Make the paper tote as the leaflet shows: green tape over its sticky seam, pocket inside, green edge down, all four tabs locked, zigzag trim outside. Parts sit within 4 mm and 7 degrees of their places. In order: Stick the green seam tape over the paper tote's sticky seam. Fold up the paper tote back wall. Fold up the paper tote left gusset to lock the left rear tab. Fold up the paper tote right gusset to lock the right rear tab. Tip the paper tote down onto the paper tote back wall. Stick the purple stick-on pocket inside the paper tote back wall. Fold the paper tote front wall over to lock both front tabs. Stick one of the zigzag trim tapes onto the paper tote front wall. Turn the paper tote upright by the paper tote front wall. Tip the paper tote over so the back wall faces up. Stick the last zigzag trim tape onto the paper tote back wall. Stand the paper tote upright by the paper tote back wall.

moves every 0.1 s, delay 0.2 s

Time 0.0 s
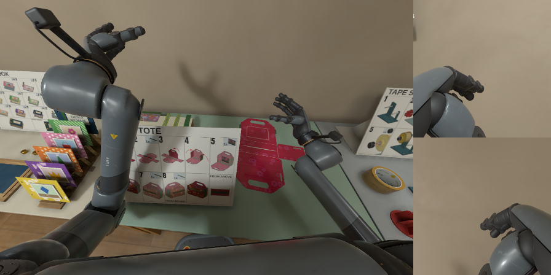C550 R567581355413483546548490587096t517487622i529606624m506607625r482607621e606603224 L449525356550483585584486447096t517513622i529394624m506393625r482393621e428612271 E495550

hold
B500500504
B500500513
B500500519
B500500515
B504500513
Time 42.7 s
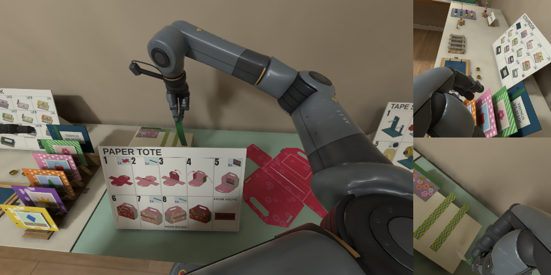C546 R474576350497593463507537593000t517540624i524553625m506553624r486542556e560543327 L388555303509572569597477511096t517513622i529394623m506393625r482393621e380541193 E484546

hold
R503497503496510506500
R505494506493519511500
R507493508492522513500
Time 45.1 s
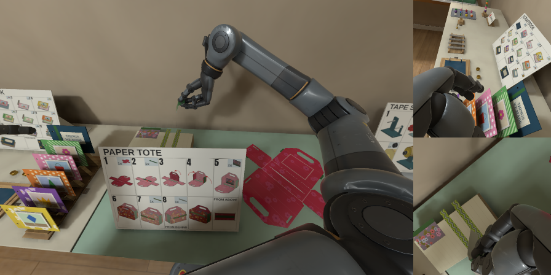C546 R480566360410543490541590516000t517540624i524553625m506553624r486542556e583556320 L388555303509571569597477511096t517513622i529394623m506393625r482393621e380540193 E484546

R502500500 B500500461
L502499501 B500500452
L502499501 B500500443
R502500500 L501500501 B500500436
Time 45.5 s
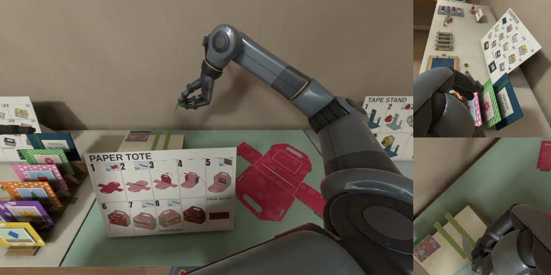C546 R480566360410543490542590516000t516540623i524553624m506554625r486543556e581556322 L388555303509571569597477511096t517513622i529394623m506393625r482393621e381540190 E484546

L501500501500501500500 B500500431
B500500427
R501499500500501500500t501507498m500497499 B499500423
B499500421
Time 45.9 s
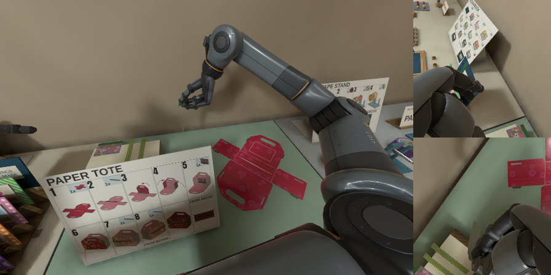C546 R481566360410543490541590516000t516540623i524553624m506554625r486543556e581556322 L388555304510571569597477510096t517513622i529394623m506393625r482393621e381540189 E484546

B500500421
B500500423
B499500427
R499500500 B499500432
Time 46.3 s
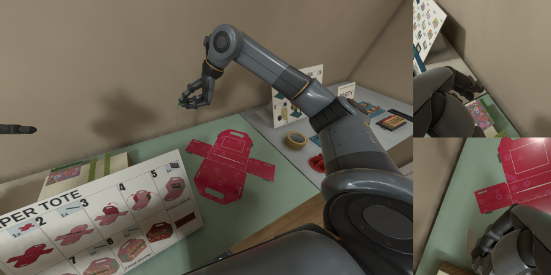C546 R481566360410543490542590516000t516540623i524553624m506553625r486543556e580556322 L388555304509571569597477510096t517513622i529394623m506393625r482393621e381540189 E484546

B500500439
B500500447
R499500500 B500500455
L499500499 B500500465
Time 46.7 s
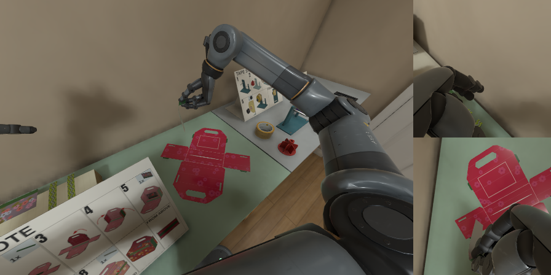C546 R480566360410543490541590516000t516540623i524553624m506553625r486543556e581556322 L388555304509571569597477510096t517513622i529394623m506393625r482393621e380540190 E484546

R499500499 B500500477
L499500498 B499500488
R498500499500499500500 L498500498500499500500 B500500492
B502500483
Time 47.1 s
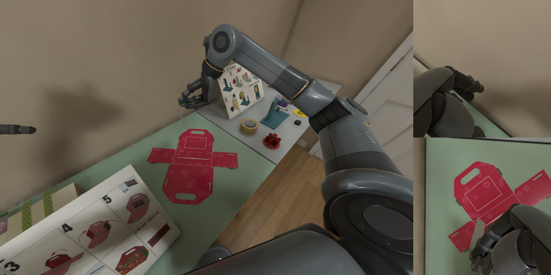C546 R480566360410543490541590516000t516540623i524553624m506553625r486543556e583556320 L388555303509572569597477511096t517513622i529394623m506393625r482393621e380540192 E484546

L500500501500500500500 B505500466
R502501502 B507499453
L503500503 B507499454
B505500469
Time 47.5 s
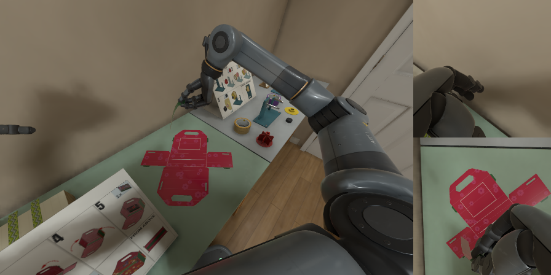C546 R480566360411543490542589516000t516540623i524553624m506553625r486543556e582556322 L388555303509571569597477511096t517513622i529394623m506393625r482393621e381540190 E484546

B502500490
R496497496 L497500495
hold
hold
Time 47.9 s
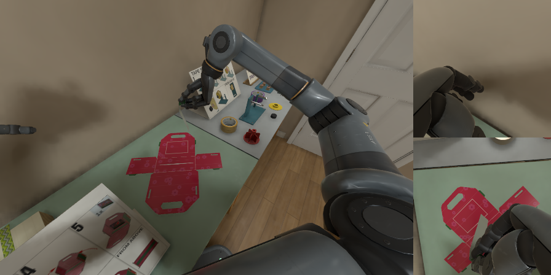C546 R480566360410543490541590516000t516540623i524553624m506553625r486543556e583556319 L388555303509572569597477511096t517513622i529394623m506393625r482393621e379540193 E484546

hold
L502499502
R501500500
hold
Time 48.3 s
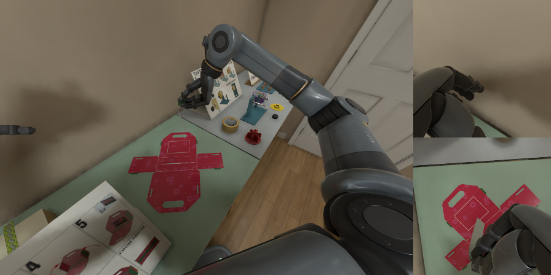C546 R480566360410543490541590516000t516540623i524553624m506553625r486543556e583556320 L388555303509572569597477511096t517513622i529394623m506393625r482393621e380540192 E484546

hold
hold
hold
Lr500502501
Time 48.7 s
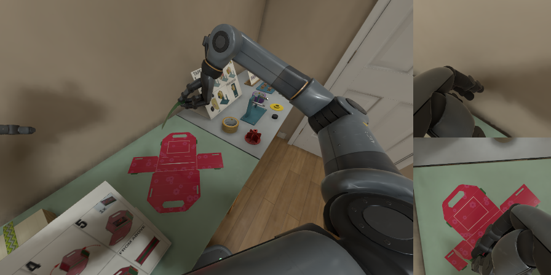C546 R480566360410543490541590516000t516540623i524553624m506553625r486543556e583556320 L388555303509572569597477511096t517513622i529394623m506393625r482393621e380540193 E484546

Lr502525501
Lr505554485
Lr504559459
Ri500497499m500497498 Lr502538447
